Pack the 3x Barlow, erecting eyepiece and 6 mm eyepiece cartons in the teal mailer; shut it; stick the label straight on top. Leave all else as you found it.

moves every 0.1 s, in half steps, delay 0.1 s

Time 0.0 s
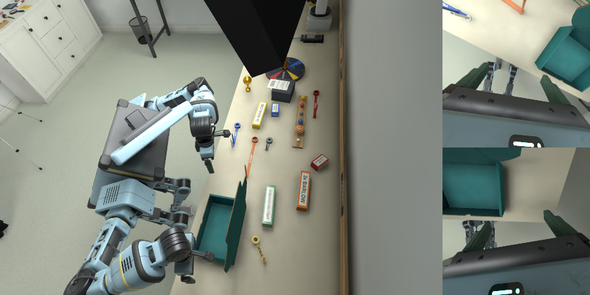C553 R443729300499600500502500400110e374697276 L457725399500600500501500400110e449692472

hold
R500494500 L500494500e503504497
R500482500e504498495 L498482499e507508492
R497468500e507490492 L497468500e505502488
R497458500500500500500e504472495 L497456500e503492487
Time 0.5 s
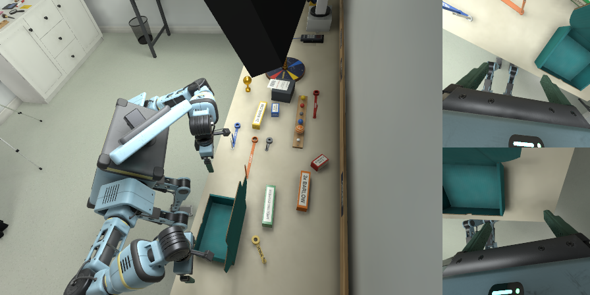C553 R443725300500600500502500400110e375696275 L457721399500600500501500400110e449693471

R500446500e502454501 L500446500e499482486
R500448500e500452503 L500450500501500498500e498478487
R500456500e499458502 L500458500e498476490
R500460500e499458502 L500460500e497474495
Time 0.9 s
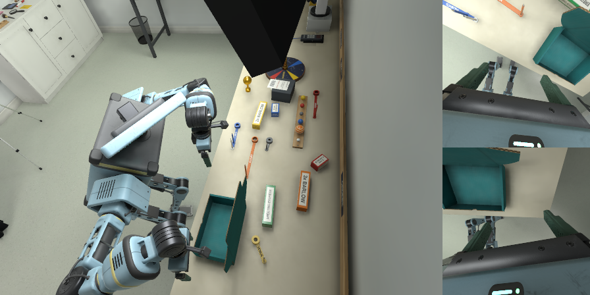C553 R443714300500600500502500400110e375686276 L457710399501600500501500400110e449688468

R502460501e499458502 L502460501e495470496
R502460501e499458502 L500460500e494466498
R500462500e497460500 L500464500e494464500
R501466498e498462499 L501466498e494462500
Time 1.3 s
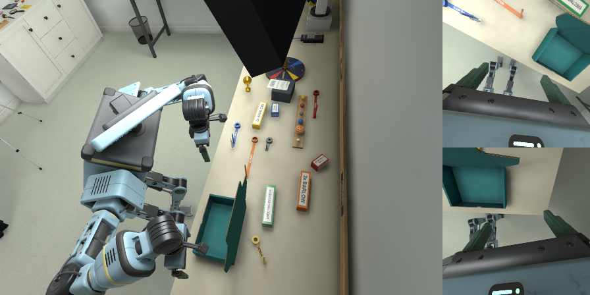C553 R443705300500600500502500400110e374677276 L457700399501600500501500400110e448680467

R503474500e500466497 L503474500499500502500e497468503
hold
hold
L500502500
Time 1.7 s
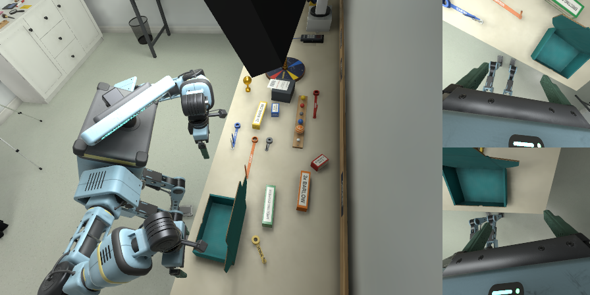C553 R443703300499600500502500400110e375673276 L457698399500600500501500400110e447677468

hold
hold
hold
R502500501
R503502505504502498500
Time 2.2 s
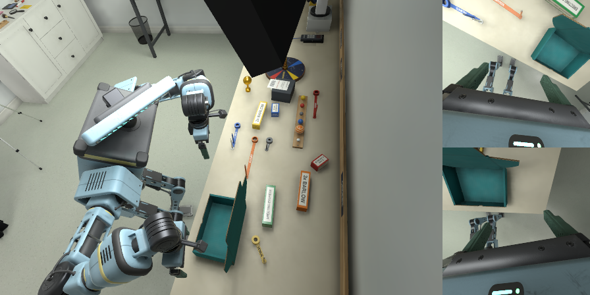C553 R443702300500600500502500400110e375672276 L457698399500600500501500400110e447677468

R504502514511506496500
R506504521518508494500e494508498
R510504528522512493500e491508498
R515500537528516492500e494514495
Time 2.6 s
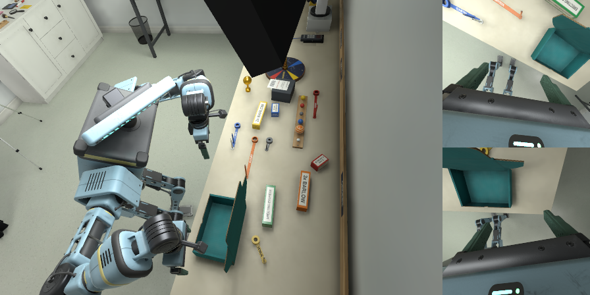C553 R444703303503600509497509400110e374674275 L457698399500600500501500400110e447677467

R517498547535518490500e492520493
R519494554543522490500e491524492
R521486561549524492500e494528492
R526472568555526495500e497530492
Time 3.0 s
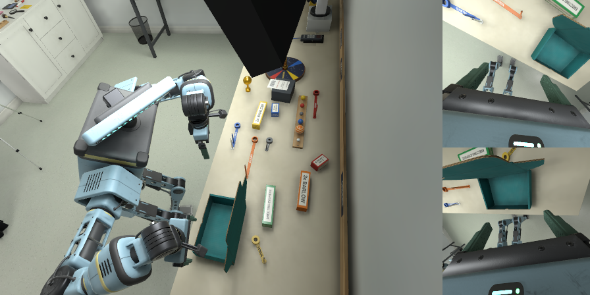C553 R448702314513593536484537409110e372679273 L457698399500600500501500400110e447677468

R529462570562530498500e499536492
R531448572570532502500e501536493
R532436567576532507500e501538493
R533420563580532514500e508540494
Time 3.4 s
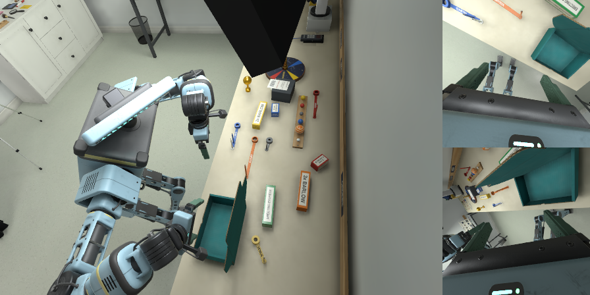C553 R455693330525566570466574442110e372687272 L457698399500600500501500400110e447677467

R535408554584530522500e512538495
R537400543587526528500e517536496
R540394530590522533500e521534497
R542394515592518543500
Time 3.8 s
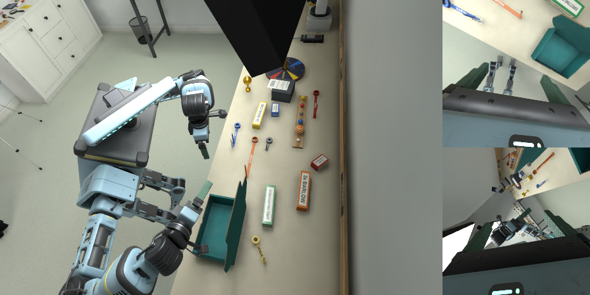C553 R462673341536519592444583505110e376695271 L457698399500600500501500400110e447677467

R547398504593512549500e528530501
R553406493593508554500e534524503 Le498498499
R559420487591502560500e536518505 Le498500499
R563434486588496563500e541516504
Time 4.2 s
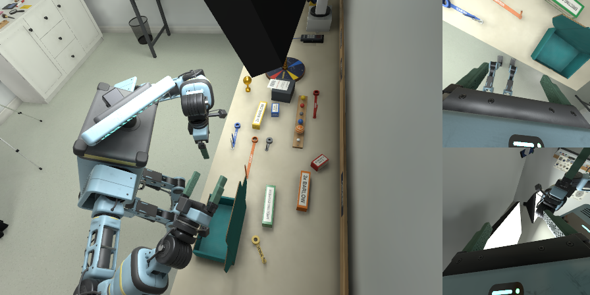C553 R473651341546472584422533554110e383700272 L457698399500600500501500400110e447677467

R568450485583494566500e543510505
R571470488579492568500e543502508
R571486495574490570500e542498510
R570504505569488570500e540492508
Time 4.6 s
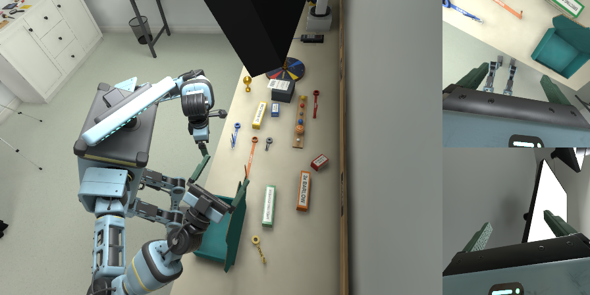C553 R488643339562454563422458547110e392701274 L457698399500600500501500400110e447677467

R565518514562488569500e540486511
R560530523556490570500e539486513
R550538528550492567500e535484512
R541544533544494565500e531480511
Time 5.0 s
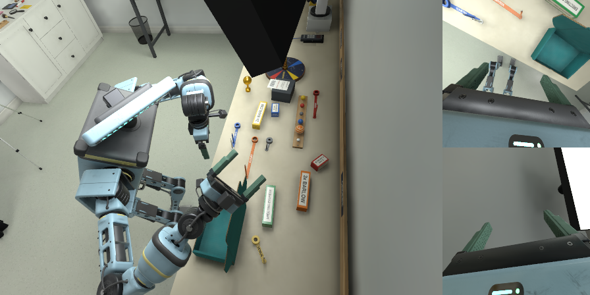C553 R502647343580466550456411510110e400698276 L457698399500600500501500400110e447677467

R532550536538496560500e526476512 Le500500500
R524550537532498554500e524474513 Le500500500
R515550532526498552500e521476513
R508546528522500548500e516476512
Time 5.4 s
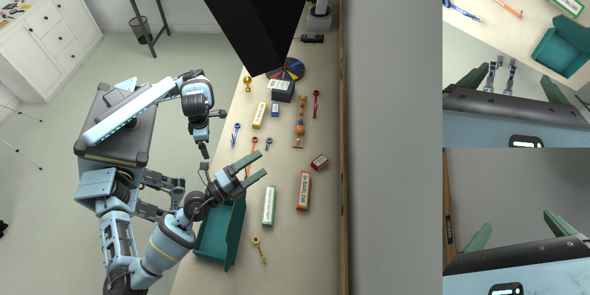C553 R508658350588491546498401483110e406693279 L457698399500600500501500400110e447676468

R503544527517502541500e512480508
R500538521512502535500e513484509
R498530517510502528500e509482508
R497524513507504522500e508486507
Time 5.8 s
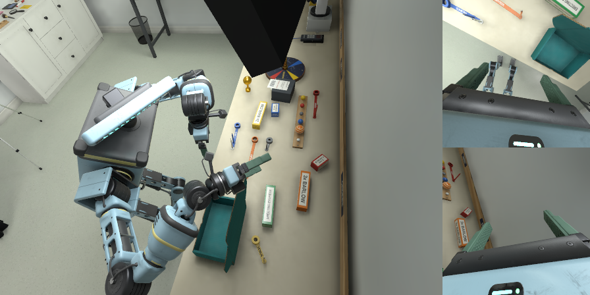C553 R509666355588511545527408471110e408689281 L457698399500600500501500400110e447676468

R498518509504502517500e506490505
R499508504502500510500e503494503
R499504502e502498501
Re502500501
